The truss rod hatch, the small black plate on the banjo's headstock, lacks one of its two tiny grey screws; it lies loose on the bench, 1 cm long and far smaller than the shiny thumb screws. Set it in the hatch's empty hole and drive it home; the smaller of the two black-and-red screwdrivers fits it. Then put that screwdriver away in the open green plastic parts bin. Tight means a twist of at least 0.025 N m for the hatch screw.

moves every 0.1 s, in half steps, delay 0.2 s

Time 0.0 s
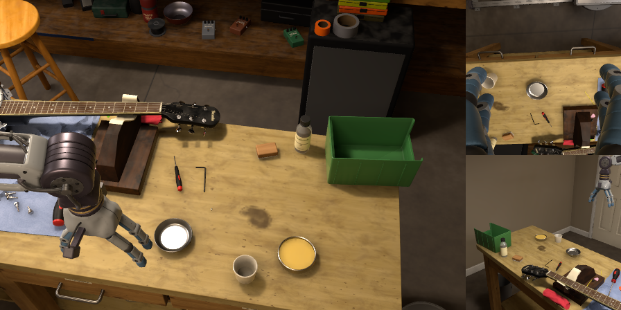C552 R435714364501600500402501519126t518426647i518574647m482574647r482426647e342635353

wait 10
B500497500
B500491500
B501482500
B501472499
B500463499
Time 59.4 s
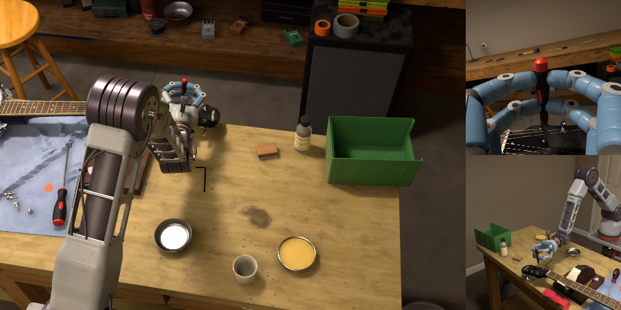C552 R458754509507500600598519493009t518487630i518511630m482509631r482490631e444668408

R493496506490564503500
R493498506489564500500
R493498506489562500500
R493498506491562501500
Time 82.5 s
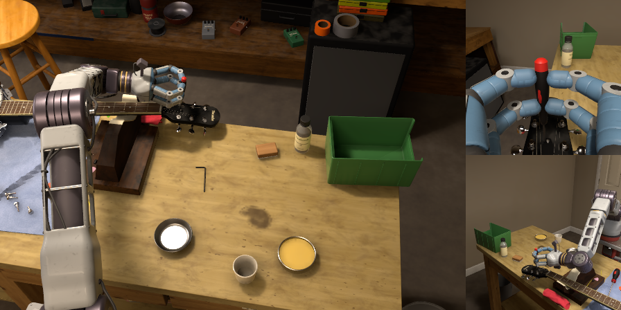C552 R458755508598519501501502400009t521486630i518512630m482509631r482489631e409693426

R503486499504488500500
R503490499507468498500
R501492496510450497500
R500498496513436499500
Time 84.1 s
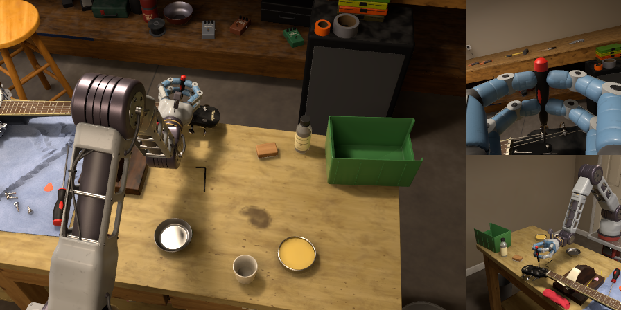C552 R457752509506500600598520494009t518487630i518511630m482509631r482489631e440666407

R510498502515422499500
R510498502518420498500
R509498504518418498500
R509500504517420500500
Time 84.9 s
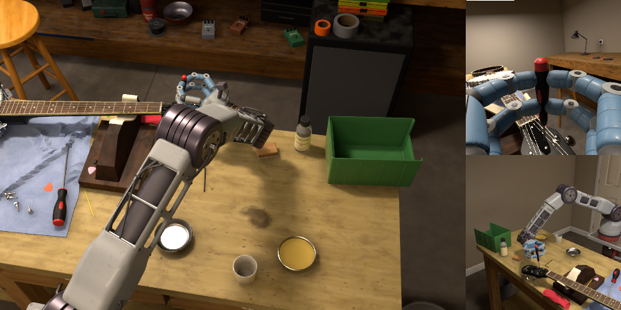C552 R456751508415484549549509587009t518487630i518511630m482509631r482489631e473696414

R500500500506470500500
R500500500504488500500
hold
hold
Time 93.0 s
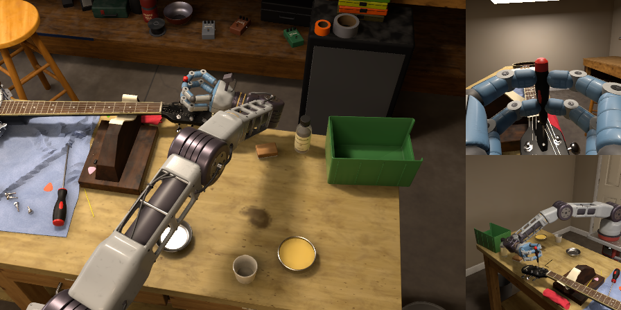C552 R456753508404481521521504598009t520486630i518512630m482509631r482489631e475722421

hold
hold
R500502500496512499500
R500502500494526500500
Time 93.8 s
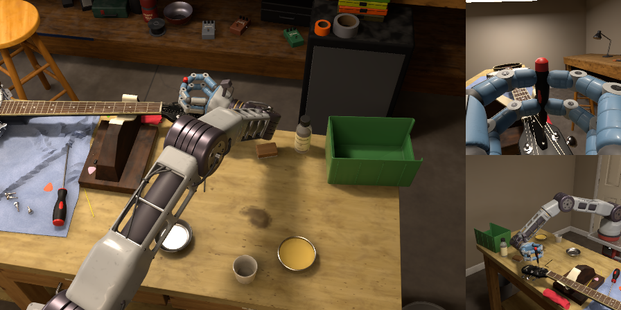C552 R456754508412483543543508590009t520487630i518512630m482509631r482489631e475709418

R497502497487560499500
R496502499487560499500
R494502498487562499500
R494502498487562499500
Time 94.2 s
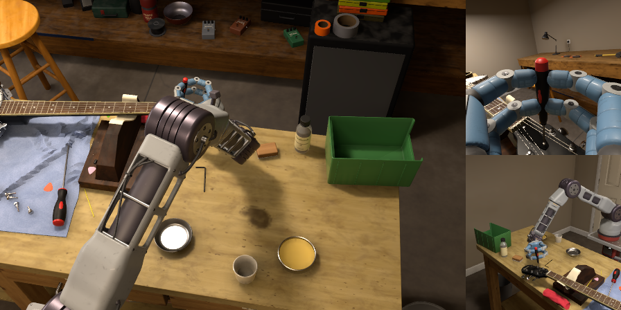C552 R456754509435486574573514567009t520487630i518512630m482509631r482489631e469687412

R494502500489560502500
R496502500489560502500
R496502500487562501500
R495502502487564501500
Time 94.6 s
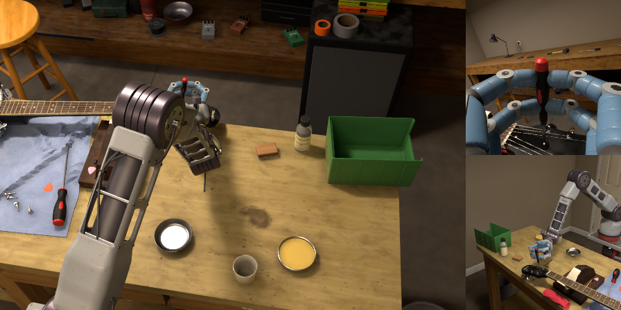C552 R457754509478494597596519522009t520487630i518512630m482509631r482489631e457674409

R495502502489564500500
R495502502489562500500
R495502502489562502500
R495502502489564502500
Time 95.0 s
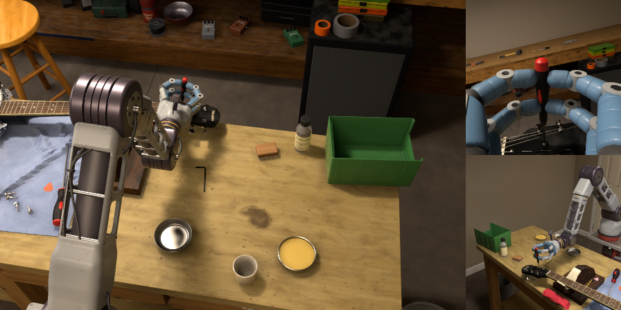C552 R458754509523503597595519477009t520487630i518512630m482509631r482489631e439667408

R494502504489564500500
R494502504489564500500
R494502504489564500500
R494502504489562500500
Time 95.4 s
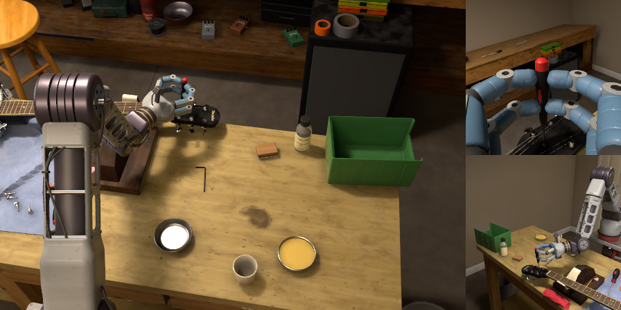C552 R458754509563511577575516436009t520487630i518512630m482509631r482489631e422667410

R495502507489562502500
R495502507489564500500
R495502507489564500500
R496502505491562501500
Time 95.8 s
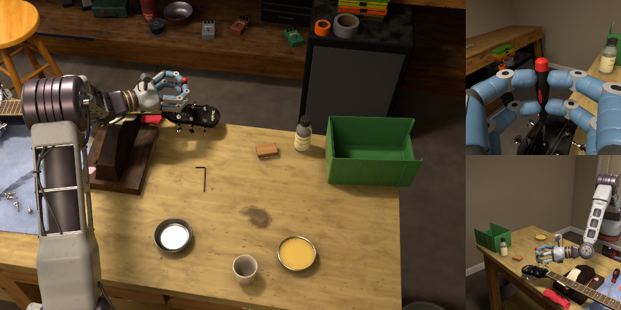C552 R458754508590517541540509409009t520487630i518512630m482509631r482490631e412675416

R496504505493550502500
R496502505494538500500
R499498504496522499500
R499494502500506500500
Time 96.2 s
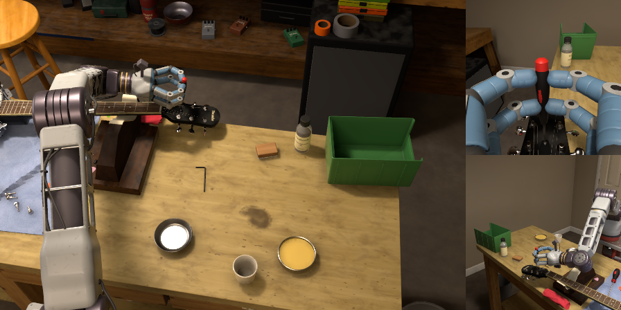C552 R458754507598519502502502400010t520487629i518512630m482509631r482490631e409692426

R500490500504488500500
R503488499509470499500
R503492497511450498500t498517488i501473478m501478484r501525480
R503496497513436499500i501473478m501478484r501525480
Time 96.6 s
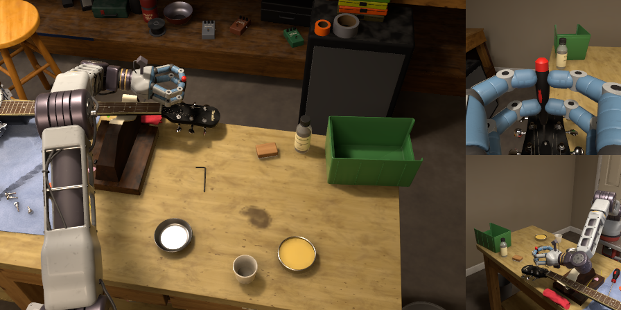C552 R458753508598518503502502400010t520487629i518512630m482509631r482490631e409695427

R501498496515430501500i501473478m501478484r501525480
R502500494513426501500i501473478m501478484r501525480
R504502495513428501500t501517488i501473478m501478484r501525480
R504502495513430501500i501473478m501478484r501525480
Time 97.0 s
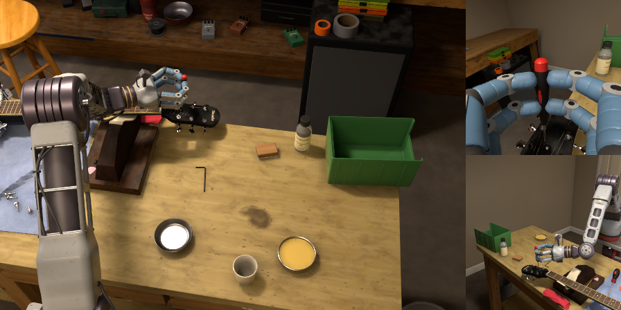C552 R459752509589515542541510409009t517486630i518512630m482509631r482490631e412675416

R505500498513432501500i501473478m501478484r501525480
R505500498511434500500i501473478m501478484r501525480
R506500500513434499500i501473478m501478484r501525480
R506498502513434499500
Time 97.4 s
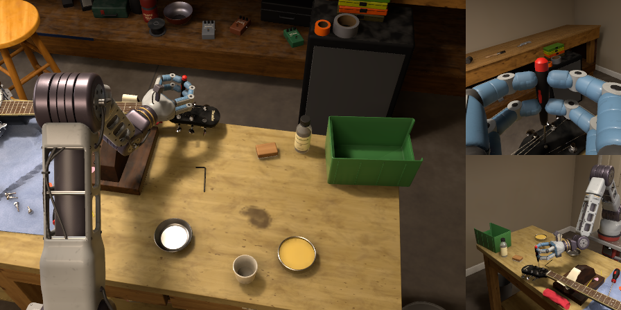C552 R458752509551509585584517448009t518487630i518512630m482509631r482490631e423665409

R506500502513432501500
R506498502515430499500
R507500503515428499500
R507498503515426499500
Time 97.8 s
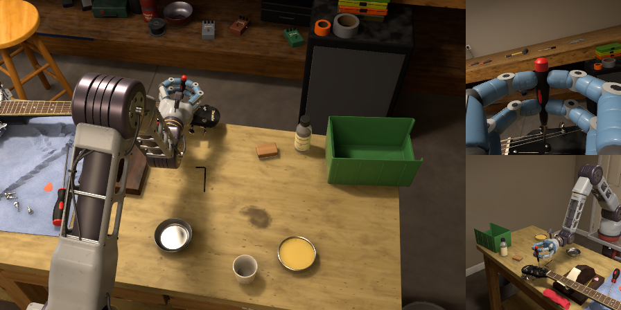C552 R457752509506501600598520494009t518487630i518512630m482509631r482490631e441665407

R507498503517422500500
R509498504518420498500
R509498504518420498500
R509498504517422500500
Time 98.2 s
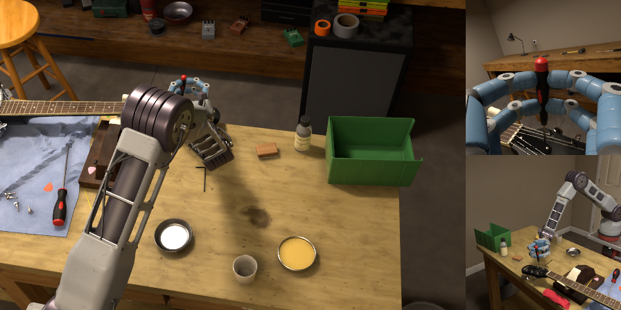C552 R456752509460492591589518541009t518487630i518512630m482509631r482490631e461676408

R507502503515428499500
R506500502515434499500
R503500503513444501500
R503502503510454502500
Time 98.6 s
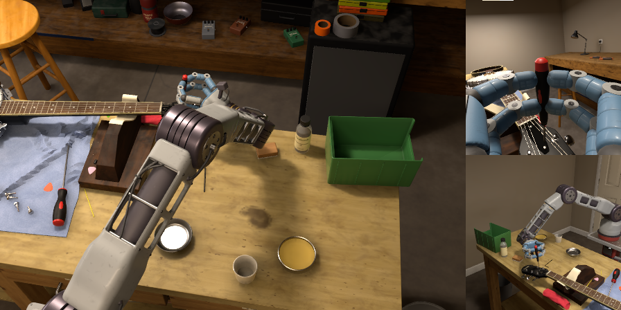C552 R456752509418484555554511584009t518487630i518512630m482509631r482490631e473697414

R501498503506470500500
R500500500504486501500
hold
hold
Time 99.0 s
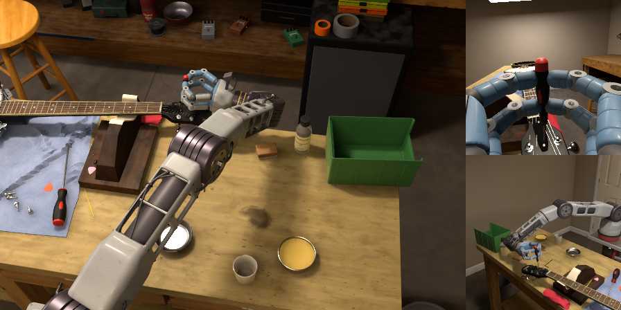C552 R456752508404482522521504598009t518487630i518512630m482509631r482490631e475719421

hold
R497506501
R496510500
R496512499
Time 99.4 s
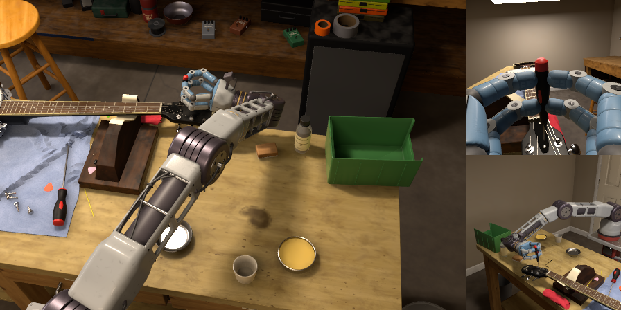C552 R456752508404481521521504598009t518487630i518512630m482509631r482490631e475721421

R498510499
hold
R499504502
hold
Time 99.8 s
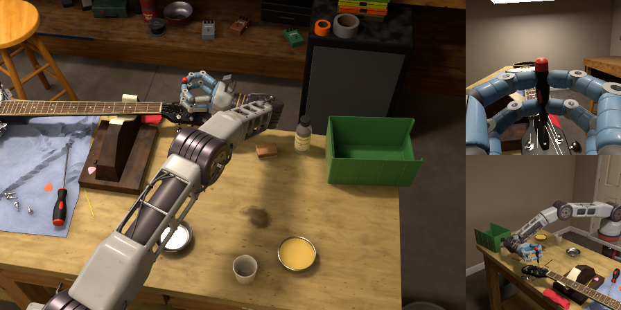C552 R456754508404481521521504598009t518487630i518512630m482509631r482490631e475722421

hold
R500502500498512499500
R499502497494528500500
R497502497492542499500
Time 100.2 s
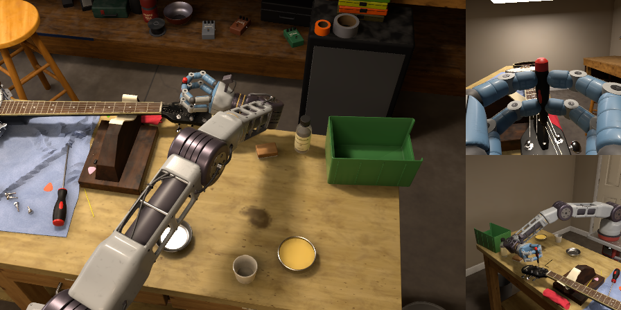C552 R456754508404481522522504598009t518487630i518512630m482509631r482489631e475722421

R497502497490552498500
R497502497489558500500
R497502497489560500500
R496502499487560499500
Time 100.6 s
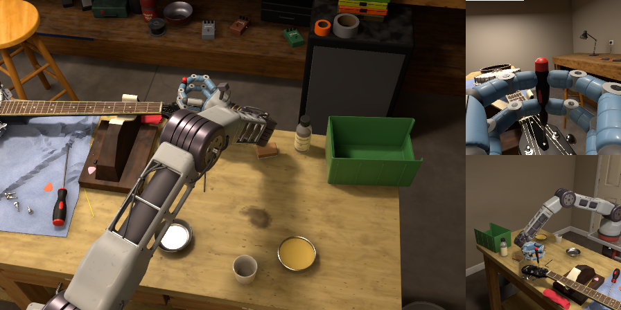C552 R456754508417483553552510585009t518487630i518512630m482509631r482490631e474702416

R496502499487560501500
R494502498487560501500
R494502500487560499500
R494502500489560500500
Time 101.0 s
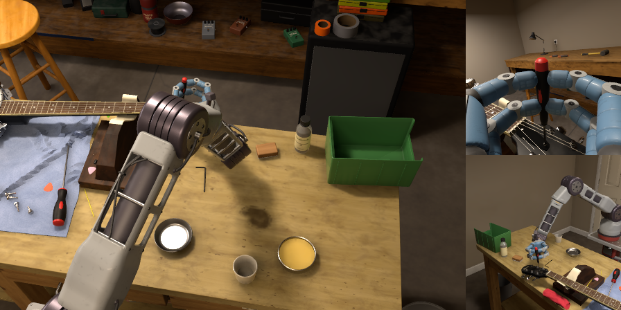C552 R456754509448489585583516553009t518487630i518512630m482509631r482490631e467683411

R496502500489562502500
R495504502487562501500
R495504502487562501500
R495504502489562502500
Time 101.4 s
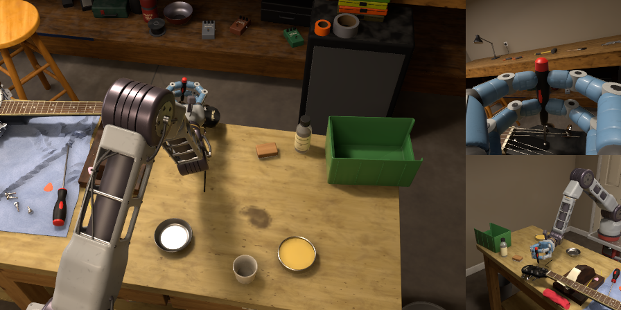C552 R457754509490497599598519511009t518487630i518512630m482509631r482490631e452672408

R495502502489564500500
R495502502489564500500
R494502504489564502500
R496502505489562502500
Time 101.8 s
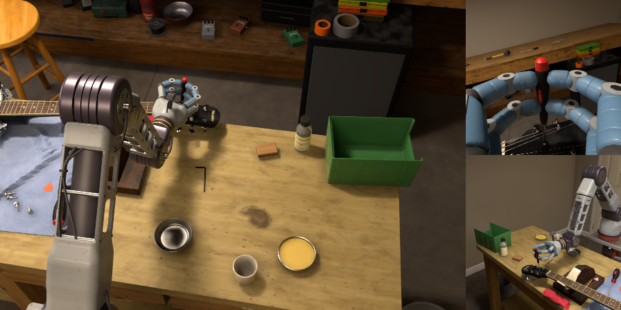C552 R457754509534505594592518466009t518487630i518512630m482509631r482490631e434666409

R494502504489562500500
R494502504489564500500
R495502507489564500500
R495502507489562500500
